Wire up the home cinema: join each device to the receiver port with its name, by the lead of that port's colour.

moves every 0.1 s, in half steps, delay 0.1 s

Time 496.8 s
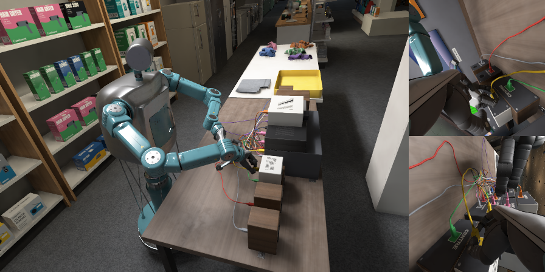C533 R538686454557579478528506596006t518532608i518561609m507545563e437642429 L523673474587534465538499593033t515486609i516421610m507456574e496648585

L500508496498502500500
hold
L502500502500500500500
hold
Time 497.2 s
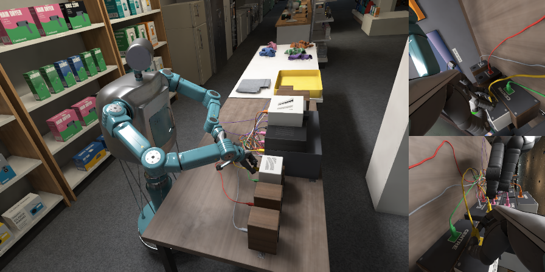C533 R539686454557579478528506596006t518532608i518561609m507545563e437642429 L523675473587534464539500592033t515486609i516421610m507456574e495650584

L500502498t501497498i501502498
L500504478t501495498i501504498
L501508458500500502500i501504498
L504514446t501497499i500503499
L508518447t500495500i500505500
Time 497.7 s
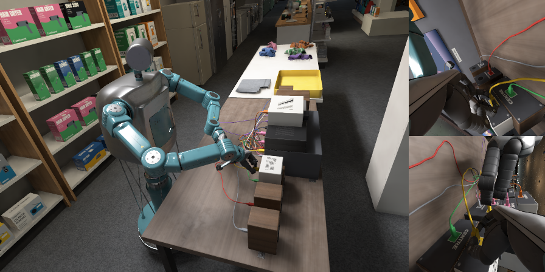C533 R539686454557579478528506596006t518532608i518561609m507545563e437642429 L524676467587535464538500592026t516482607i517424608m507456574e494650579

L519524456t500496500i500505500
L529526467i500505500
L532526477i501505500
L529522486t501499500i501505500
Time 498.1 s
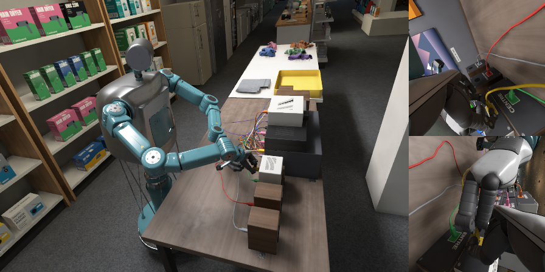C533 R539686454557579478528506596006t518532608i518561609m507545563e437642429 L529681458587535464538500592019t516477607i517430608m507456574e491651569

L521516492t501497500i501505500
L514510497t501496500i501505500
L508506499t500496500i500505500
Lt500496500i500505500
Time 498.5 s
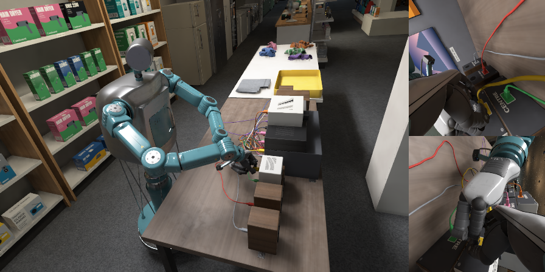C533 R539686454557579478528506596006t518532608i518561609m507545563e437642429 L533685457587535464538500592013t517474607i518436608m507456574e489651565

Lt500497500i500505500
Lt501496500i501505500
L504500498t501496500i501505500
L510500497t500496500i500505500
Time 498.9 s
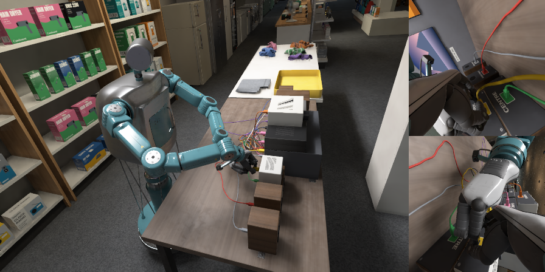C533 R539686454557579478528506596006t518532608i518561609m507545563e437642429 L533685457587535464538500592005t518470607i519442608m507456574e489651565

L510498497t500496500i500505500
L510500497t500496499i501505499
R504502500 L510502497t500496499i500500499
R506502500t500525481i506474477 L512502499t500499500i500499500
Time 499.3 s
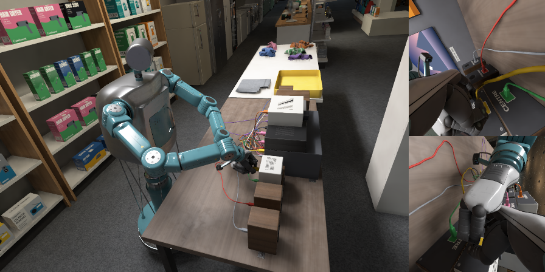C533 R539686454557579478529506596006t518532608i518561609m507545563e437642429 L535685456587535464539500592000t518465607i519447608m507456574e488651564

R508500497 L512500499t501490495i502511494m500500499
R508500497 L512500497t502481487i504520486m500500497
R508500497 L512502497t504473479i507527477
R510502497 L514502499m500500497
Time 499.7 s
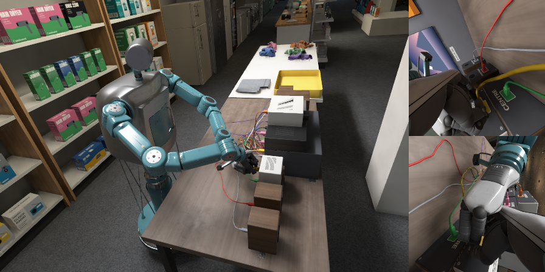C533 R539686454557579478529506596006t518532608i518561609m507545563e438642430 L536684455587535464539500592000t519464606i519446608m507456572e488650563

R510502499 L514502499m500500497
R510502499 L514502499t504472478i507527476m500500497
L512504499m500500497
hold
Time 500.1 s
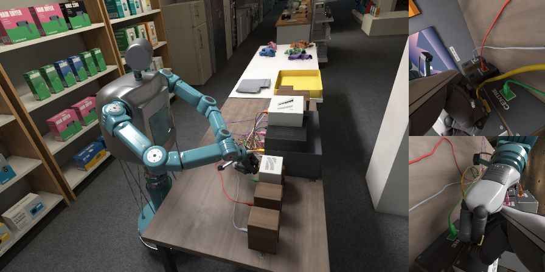C533 R540686454557579478529506596006t518532608i518561608m507545563e439642431 L536684455586535464539500592000t519464607i519446609m507456568e488650562

Lm500500497
hold
Lm500500497
R504502500 L508504499
R502502502 L504504502
R498502502500498500500 L500504502i507528475m500499499
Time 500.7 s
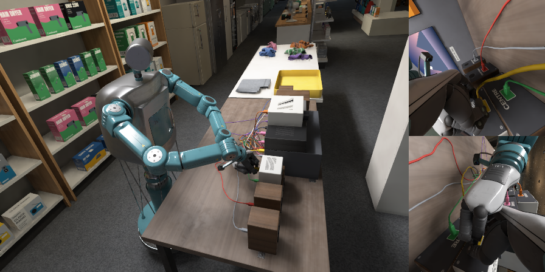C533 R540686454557579478529506596006t518532608i518561608m507545563e439642431 L536684455587535464539500592000t518464607i519446609m507456564e488650562

R496502502 L498504504
L496504504
R496502504 Lt504472477
hold
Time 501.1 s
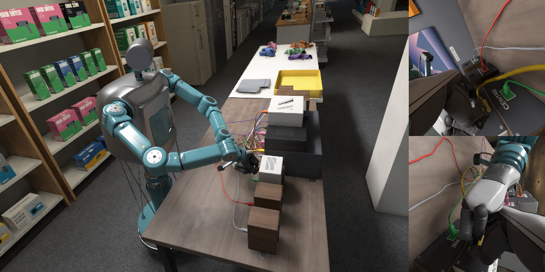C533 R540686454558579479528505596006t518532608i518561608m507545563e438642430 L536684455587534464538500592000t518463607i519446609m507455563e488650563

Lt504472477i508529473
Rt500522487i504479485 Lt504472478i507528474
R496500504t499508496i501492496 Lt503479486i506522481m500501502
Rt500499500i500501500 L498502502t501493495i502506492m499500506
Rt500499500 Lt500506499i500492497m499501510
Rt500498500i500502500 Lt499508500i499490498
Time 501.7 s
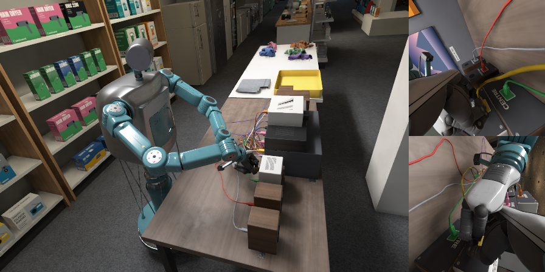C533 R540686454557579479528506596008t518531608i518561609m507545563e438642430 L536684456587535464538500592000t518462607i519445608m506456567e488650563

Rt500498499i500502499 Lt499509501i498489500
R496498500t500495500i500506499m500499502 L498498502t500508501i499496501m500500502
R490488503t499492499i499508499m500499505 L492490505e509490507
R480478506i499507499m500500506 L485478507
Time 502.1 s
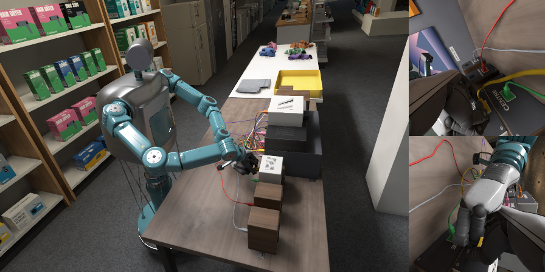C533 R539685455557579479528506596014t518526608i518567608m507545564e438642430 L535684456587535464538500592009t518470606i518435608m506456574e488650563

R473466508t499499498i499505499m500500506 L477464510
R466460505t500502499m500500506 L473460516500500500500
R462468473i500500499m500499505e465482463 L492468549t499500500
R459482437e455484460 L515476581t499499500
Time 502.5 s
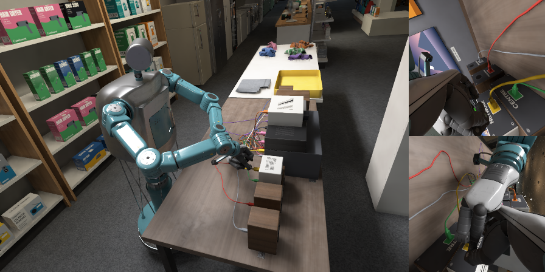C533 R533678455557579479528506596021t517523607i516574607m507544572e434640425 L530677459587535464538500592012t518473607i518436608m506457574e492647567

R451486420502504500500i500498500 L524470602502496504500
R439486417500510504500i500497501 L529452612502490506500t500498500
R430482427502520506500i500497501 L520428601503484512500t500498500
R425476440507534509500m500500501 L511412587505478518500e529426564
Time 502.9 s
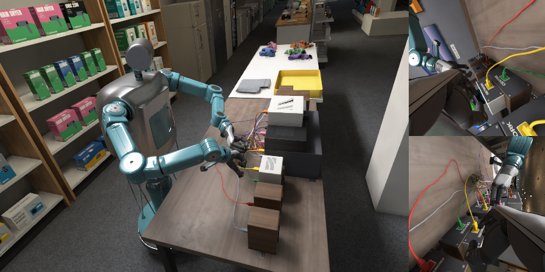C533 R522674439555580476533506594018t517524607i517571607m507544574e422637416 L534669481587538469534500594010t517471607i518436608m506456574e499643587

R422474452509544511500 L503408582506474522500e524420550
R419474462511548513500 L497414587506470524500
R419474472513550513500 L496430601506466528500
R422474478513552511500 L495452615504464530500
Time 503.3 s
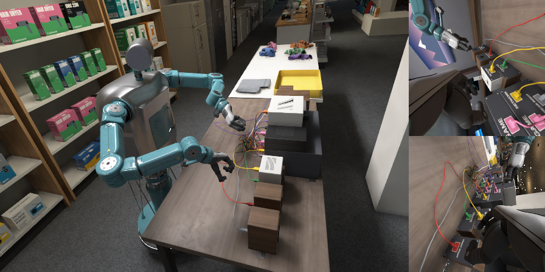C533 R504669429539586466561503579018t517524607i517570608m507544574e406631409 L534651500584552487515500599009t517470607i518436608m506456574e504628599

R424474480515552511500 L494470623502464530500
R424474482517552509500 L494482625500462530500
R420474480517552507500 L494488625497460532500e478476580
R416474481517552507500 L494490627495460533500e469476587
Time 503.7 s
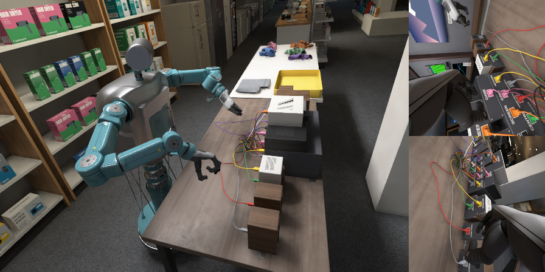C533 R487663424519592465586501551018t517524607i517570608m507544574e392625405 L532646526571570508488500599009t517470607i518436608m506456574e502622615

R414470479516548505500 L494488627495460533500e461478591
R416470479514542503500 L492490627492460531500
R430478484510532503500 L492492627490462529500
R449484488506520502500 L494494627488464527500
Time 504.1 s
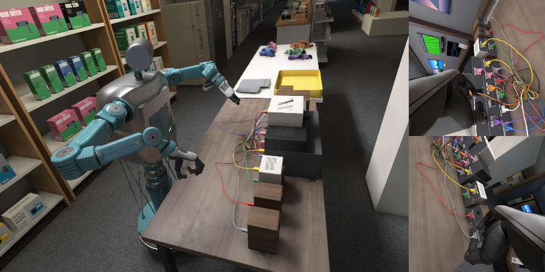C533 R468657420506595471598500519018t517524607i517570608m507544574e375616406 L530645554549584521460500592009t517470607i518436608m506456574e493617634

R473492494504510502500 L496502627488466525500
L494512623488468521500
L493528615488472519500
L494542603489478515500
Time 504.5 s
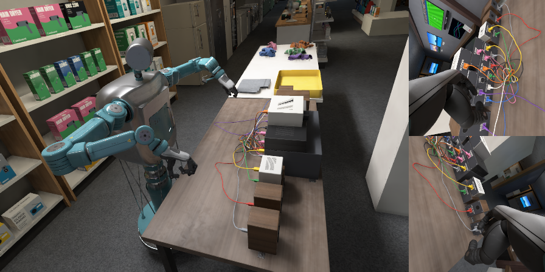C533 R463656419503596473599500513018t517524607i517570608m507544574e369611407 L527646580529593522439500580009t517470607i518436608m506456574e476614653

L496546579493484511500
L498540552497488506500
L500524524
hold
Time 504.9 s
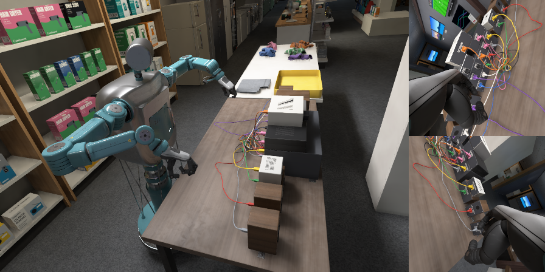C533 R463656419503596473599500513018t517524607i517570608m507544574e369611407 L526655595520596520431500572009t517470607i518436608m506456574e460611663

L500500500500500500500
hold
hold
hold
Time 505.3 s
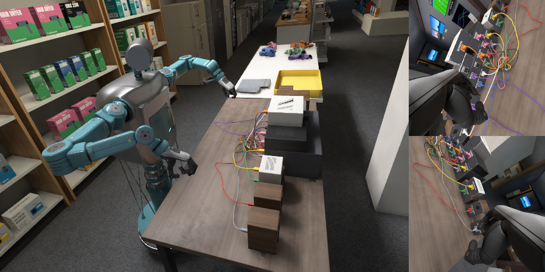C533 R463656419503596473599500513018t517524607i517570608m507544574e369611407 L526656596520596519431500572009t517470607i518436608m506456574e459611663

hold
hold
hold
hold
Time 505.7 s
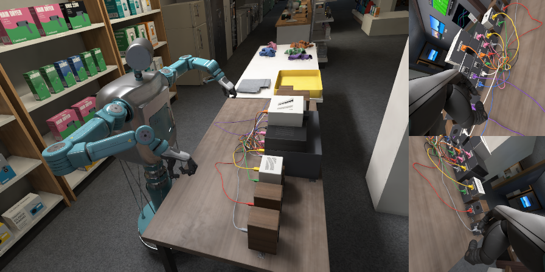C533 R463656419503596473599500513018t517524607i517570608m507544574e369611407 L526656596520596520431500572009t517470607i518436608m506456574e459611663

done
